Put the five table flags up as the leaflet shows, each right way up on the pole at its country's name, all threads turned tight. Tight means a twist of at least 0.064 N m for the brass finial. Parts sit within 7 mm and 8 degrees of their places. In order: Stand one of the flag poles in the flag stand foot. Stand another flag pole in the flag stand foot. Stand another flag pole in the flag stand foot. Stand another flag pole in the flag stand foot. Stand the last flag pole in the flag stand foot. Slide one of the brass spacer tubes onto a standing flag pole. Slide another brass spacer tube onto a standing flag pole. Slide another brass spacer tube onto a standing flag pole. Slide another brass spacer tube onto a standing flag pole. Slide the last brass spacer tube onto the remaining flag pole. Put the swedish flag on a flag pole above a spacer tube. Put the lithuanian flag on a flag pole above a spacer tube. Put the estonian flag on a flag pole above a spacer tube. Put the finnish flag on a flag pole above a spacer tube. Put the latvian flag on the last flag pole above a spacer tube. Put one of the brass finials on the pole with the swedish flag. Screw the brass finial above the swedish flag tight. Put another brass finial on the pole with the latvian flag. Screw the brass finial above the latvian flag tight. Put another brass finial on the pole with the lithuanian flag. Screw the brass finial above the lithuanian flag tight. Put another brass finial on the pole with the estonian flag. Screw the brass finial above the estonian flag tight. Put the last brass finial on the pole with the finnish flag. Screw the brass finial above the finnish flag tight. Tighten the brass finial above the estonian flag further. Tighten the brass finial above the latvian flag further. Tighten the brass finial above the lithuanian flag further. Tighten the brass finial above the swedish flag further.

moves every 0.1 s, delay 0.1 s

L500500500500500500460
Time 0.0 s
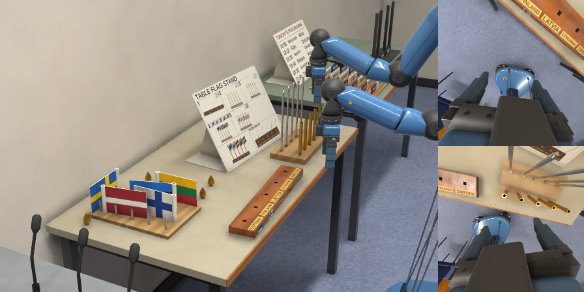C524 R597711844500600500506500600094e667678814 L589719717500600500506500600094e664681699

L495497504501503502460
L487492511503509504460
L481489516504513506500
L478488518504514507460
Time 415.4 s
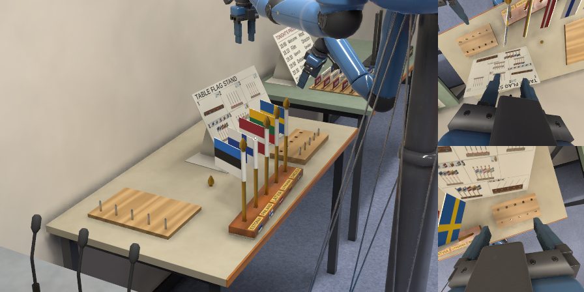C524 R588696853474590535558485580094e642687775 L528654842502600498415501448046e553608765

B532461485
B531463486
B530465486
B529466486
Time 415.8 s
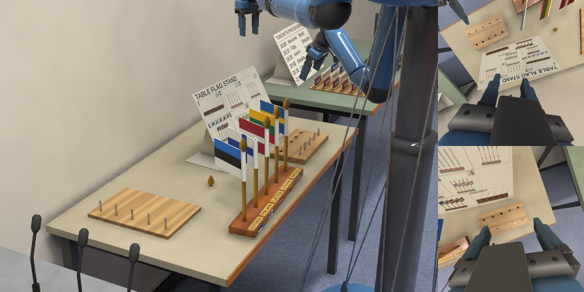C524 R594696876476590536561485578094e644687797 L533654868502600498412501452046e555608791

B527468487
B525470488
B523472489
B522474490
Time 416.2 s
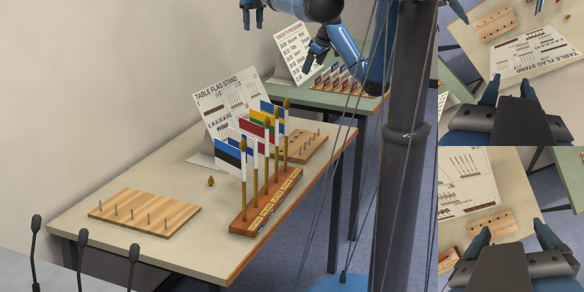C524 R599696896477590537564485575094e646687815 L538654891502600498410501455046e557608813

B520477491
B518480492
B516482493
B513484493
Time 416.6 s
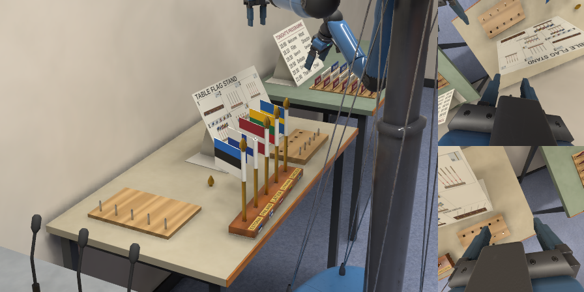C524 R603696910478590538566485573094e649687828 L542654906502600497409501458046e559608829

B511487494
B508491496
B506493498
B503496499
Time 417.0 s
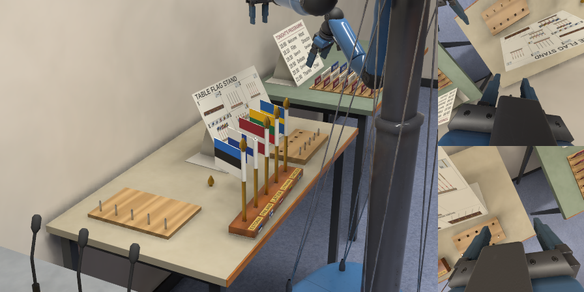C524 R606696918479590538567486572094e650687836 L545654915502600497409501459046e560608838

hold
hold
L494509491499497494500
L487521484499495489500
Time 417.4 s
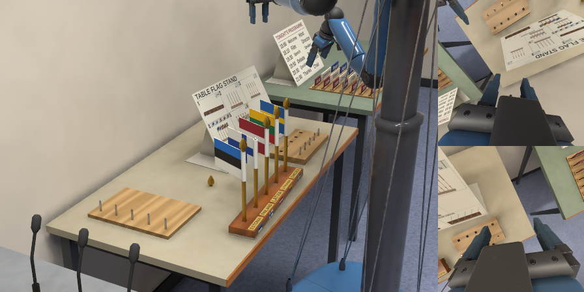C524 R606696918479590538567485572094e650687837 L545654915503600498409502459046e560608839

L481529480499493485500
L479531478500492483500
L479532476501492483500
L479532474503492483500
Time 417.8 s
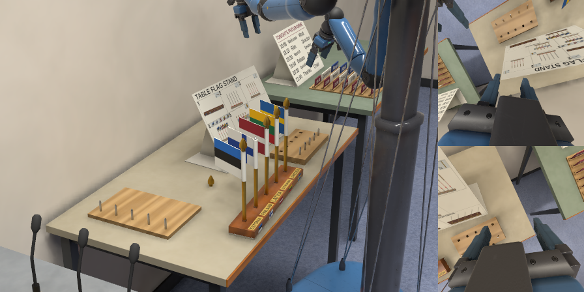C524 R606696918479590538567485572094e650687837 L536667906526597499417522449046e550621834

L479531472504491484500
L479531470504490485500
L479531467504489486500
L478530465504489488500
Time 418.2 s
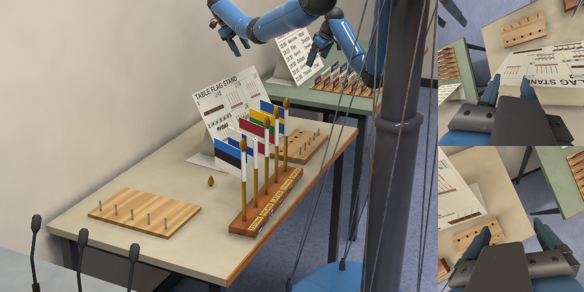C524 R606696918479590538567485572094e650687837 L527681893548587510433543440046e540639821

L478529463503489490500
L479527462503489491500
L480526461502489492500
L481526459501489494500
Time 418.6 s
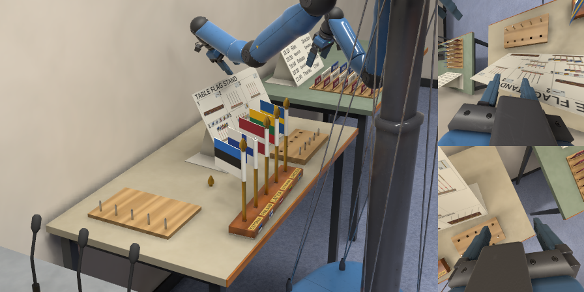C524 R606696918479590538567485572094e650687837 L517693876557578523451556433046e536656805

L482525458500489496500
L481524457499488496500
L481524457498489497500
L482525456497490498500
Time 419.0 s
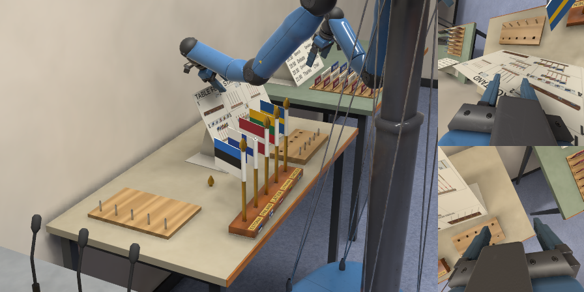C524 R606696918479590538567485572094e650687837 L509705858558574534468558425046e536667789

L484526456497491498500
L487528456496492499500
L491531457495494499500
L495534457494496498500
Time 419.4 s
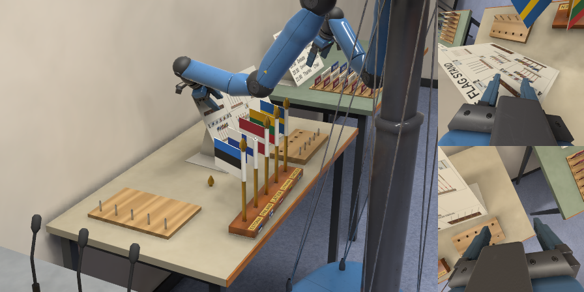C524 R606696918479590538567485572094e650687837 L502717838555575537480555419046e539674776

L497536457491498498500
L498537457489499498500
L498536457486498499500
L497536457483497500500
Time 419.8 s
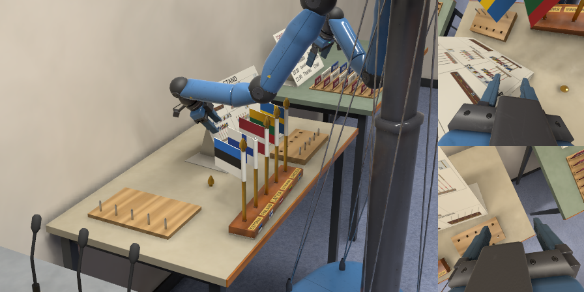C524 R606696918479590538567485572094e650687837 L501733819556577529485544411046e540676770

L495536459482497502500
L493535460482496503500
L492535460482495506500
L493535461484496508500
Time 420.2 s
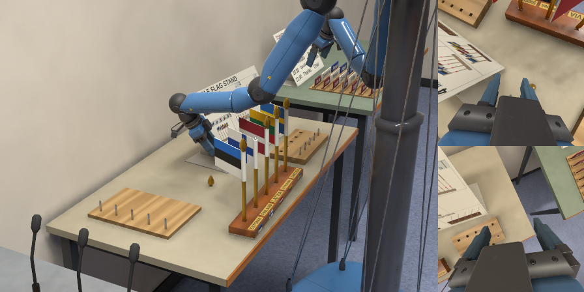C524 R606696918479590538567485572094e650687837 L499749801553584510490518402046e539677767

L494531466487496508500
L495524475491497508500
L497513486
L499503496499500502500
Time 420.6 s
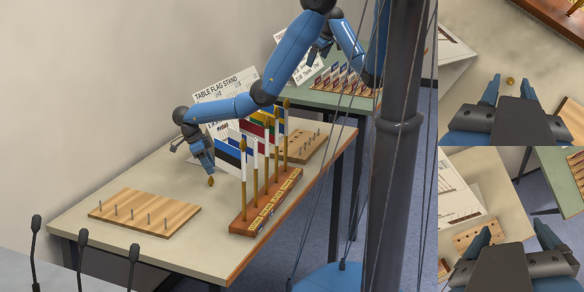C524 R606696918479590538567485572094e650687837 L497761787543590498494501400046e541678765

hold
hold
L501500500
hold
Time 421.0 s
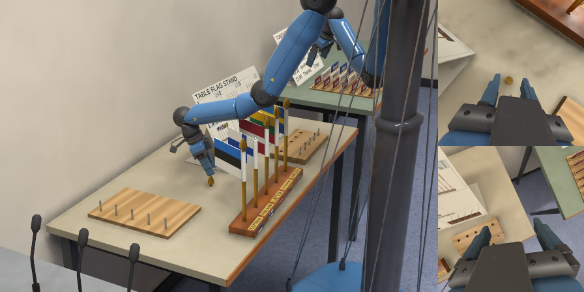C524 R606696918479590538567485572094e650687837 L496761787542591498494500400046e542678764

L500505500
L500514500
L501521501
L501522501
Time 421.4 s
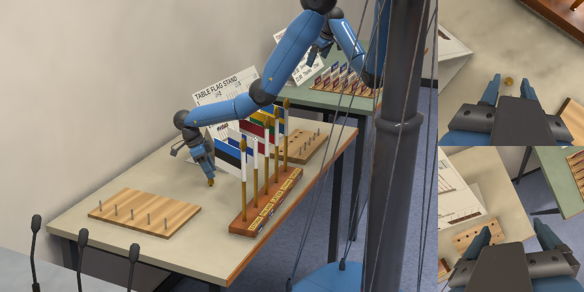C524 R606696918479590538567485572094e650687837 L497764787543590498494501400046e540677765

L500519501
L500515500
L500509500
hold
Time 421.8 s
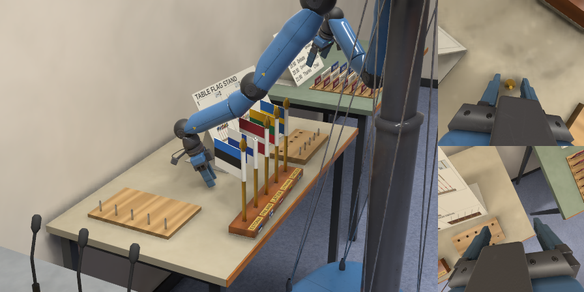C524 R606696918479590538567485572094e650687837 L497773787543590498494500400046e533673767

hold
L500500500499500500460
L500500500499500500460
L499499500500500500460
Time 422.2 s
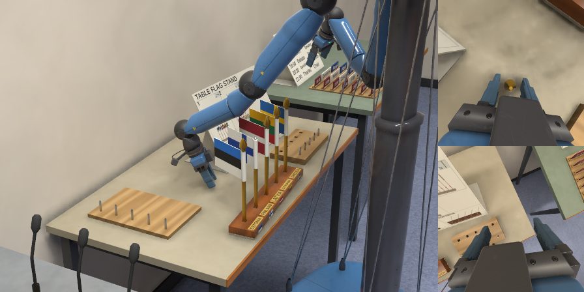C524 R606696918479590538567485572094e650687837 L497774787543590497494500400046e532672768

hold
hold
L500500500500500500466
hold
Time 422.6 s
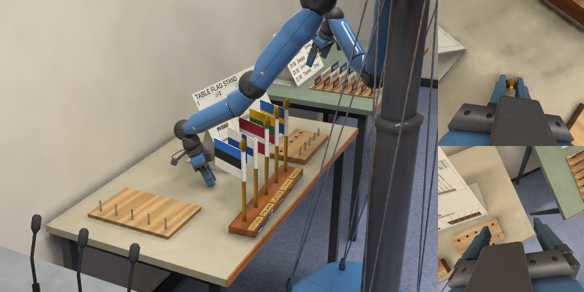C524 R606696918479590538567485572094e650687837 L497774787543590497494500400024e532672768

hold
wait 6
L501501501
hold
hold
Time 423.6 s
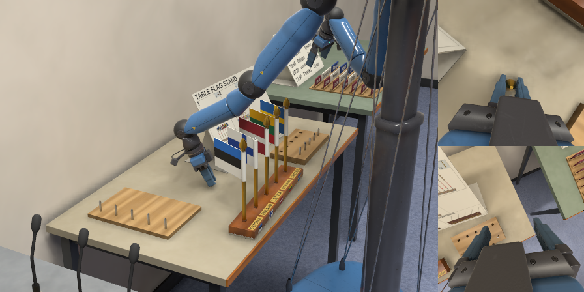C524 R606696918479590538567485572094e650687837 L497774788543590497494500400023e531672768

hold
L500490500
L500478501
L499469503500499500500
L496464507499496499500
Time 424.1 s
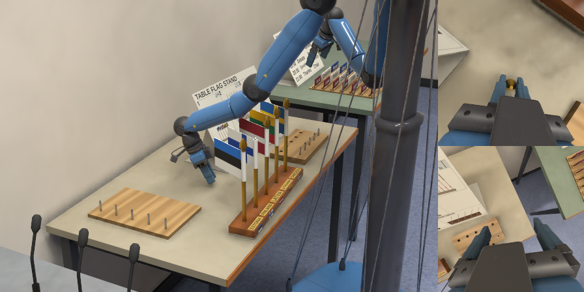C524 R606696918479590538567485572094e650687837 L496769788542591497494500400023e537675766

L489462516498487499500
L483462526498476499500
L480464530498467500500
L480466531498462501500
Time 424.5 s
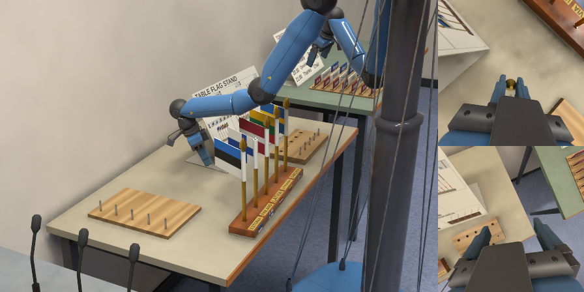C524 R606696918479590538567485572094e650687837 L492753795543590504514498401023e539676766

L480467531498460501500
L480468530498459501500
L480468529498459501500
L479468529498459501500
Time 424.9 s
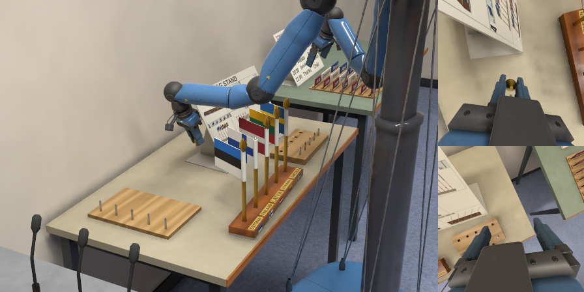C524 R606696918479590538567485572094e650687837 L483739808532592524568495427023e538676766

L479469528498459502500
L479469526499460502500
L481470523499460502500
L482470522499459502500
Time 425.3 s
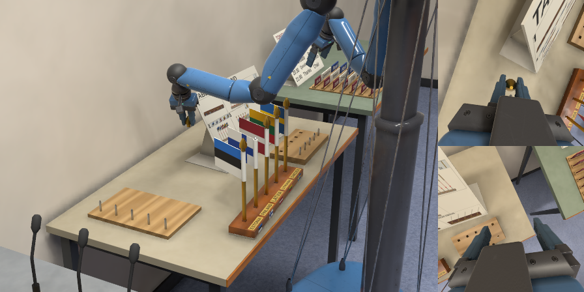C524 R606696918479590538567485572094e650687837 L474725820511593535598496479023e540677768

L483470521500459502500
L484470520500460502500
L486471519500460502500
L488472519500459503500
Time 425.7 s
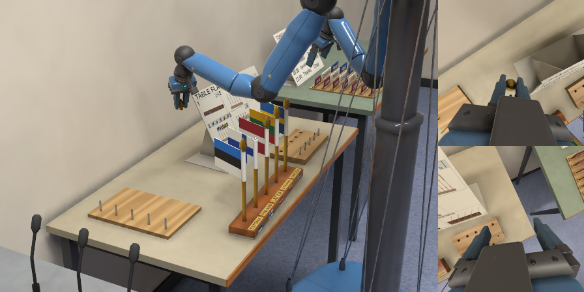C524 R606696918479590538567485572094e650687837 L466711830486593533592499540023e542676772

L490473519501459503500
L493473518501460502500
L495475515501464502500
L497479512502470502500
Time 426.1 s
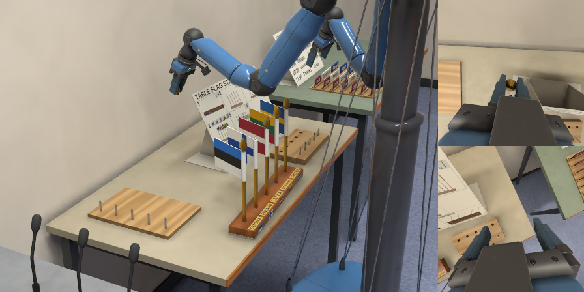C524 R606696918479590538567485572094e650687837 L461699838466592518552502586023e541673781

L499488507501482501500
hold
L500500499500499500500
hold
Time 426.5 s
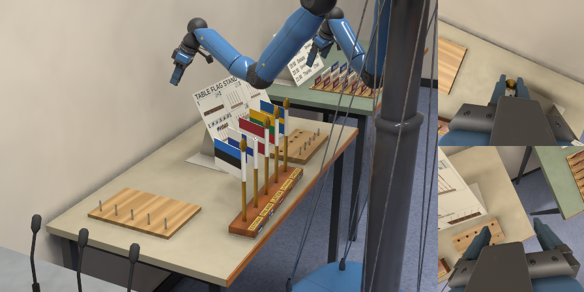C524 R606696918479590538567485572094e650687837 L460694841460591509525502597023e539670787

hold
B495499503
B486498508
B475497513
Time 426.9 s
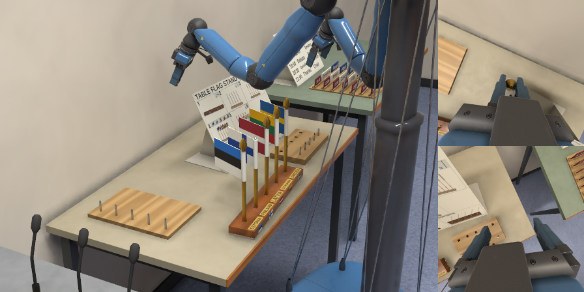C524 R606696918479590538567485573094e651687837 L461694840460591508524502597023e540670786

B466496518
L504495495501500501500 B457495523
B450494527
B444492530
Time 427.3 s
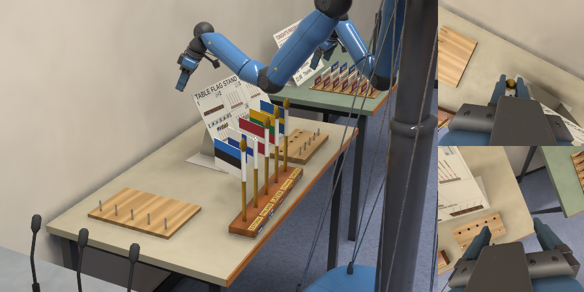C524 R609696908477590537563485576094e659687829 L468694823460591506519502598023e551670773

B440491533
B436491536
B435491536
B434491536
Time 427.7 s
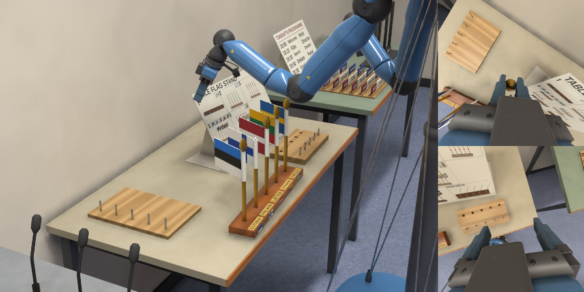C524 R618696889473590534555485582094e675687816 L487694791459591502509501600023e573670749

B435491536
B438492535
B443492532
B448493528
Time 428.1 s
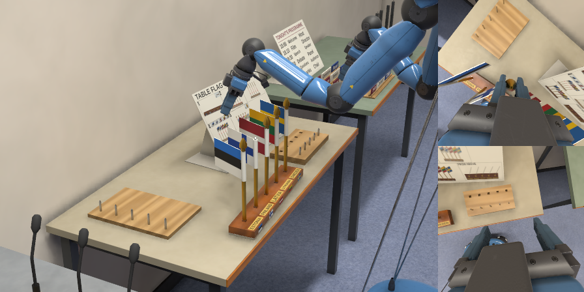C524 R630695870469590531546485588094e694687804 L510693757459591498498501600023e601670726

B454494525
B463495520
B472497516
B482498510
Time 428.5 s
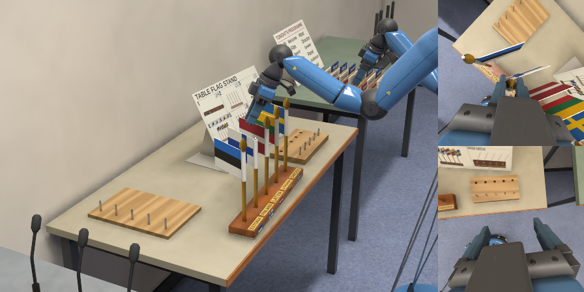C524 R640695858467590529539485591094e709687797 L529693736459591495490501600023e621670712

B491499505
hold
hold
hold
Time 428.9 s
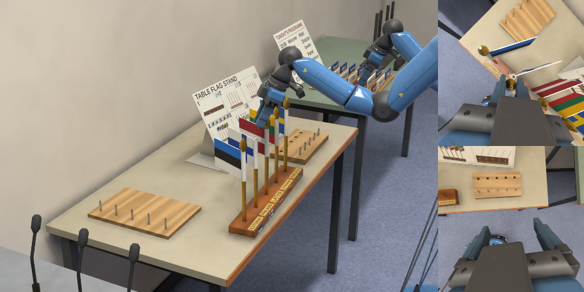C524 R642695855466590528537485592094e712687795 L534693731459591494488501599023e627670709

hold
hold
L499507501500501501500 B500500500
L495515504500502501500
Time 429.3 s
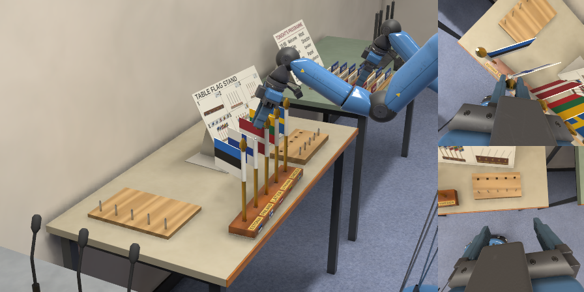C524 R641696855467590528537485592094e712687795 L533694731460591494488501599023e626670709

L495512504
hold
L500500500
hold
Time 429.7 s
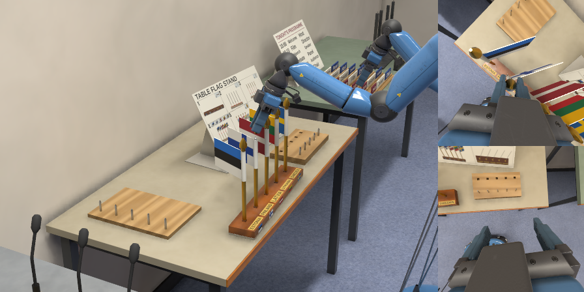C524 R641696855467590528537485592094e712687795 L531698733459591495490501599023e627670709

hold
hold
hold
L500499499
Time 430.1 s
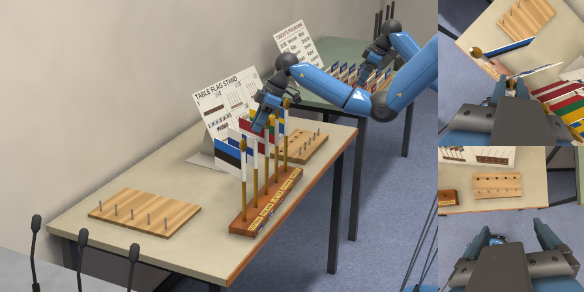C524 R642696855467590528537485592094e712687795 L532698732459591495490501599023e627670709

hold
hold
hold
L499501501
